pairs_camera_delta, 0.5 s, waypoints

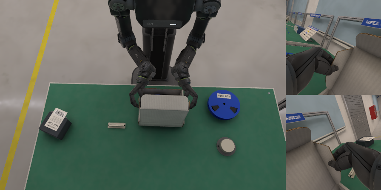R -18 54 1072, 25 97 -6, -93 22 -29, 0, tips 14 35 104, 17 46 105, 2 43 104, -10 40 102, -23 40 91. L 220 61 1064, -31 95 -4, -90 -28 34, 0, tips 14 -36 104, 17 -46 106, 3 -44 104, -10 -41 102, -23 -41 91. Base. Camera 1194, -1 -41 -91

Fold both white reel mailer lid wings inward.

R: position x=+2 y=+3 z=+0 rotation rx=+0.1 ry=-0.8 rz=-3.0 thumb thumb_x=+1 thumb_y=+26 thumb_z=-14 index index_x=+0 index_y=-18 index_z=-9 middle middle_x=+1 middle_y=-5 middle_z=-3 ring ring_x=+0 ring_y=-2 ring_z=-2 little little_x=+0 little_y=+1 little_z=+0 | L: position x=-3 y=+3 z=+0 rotation rx=+0.0 ry=+1.3 rz=+2.8 grip=+1 thumb thumb_x=+2 thumb_y=-27 thumb_z=-15 index index_x=-1 index_y=+20 index_z=-10 middle middle_x=+1 middle_y=+7 middle_z=-4 ring ring_x=+0 ring_y=+4 ring_z=-2 little little_x=+1 little_y=+0 little_z=+0 | base forward=+0 left=+0 turn_left=+0.0
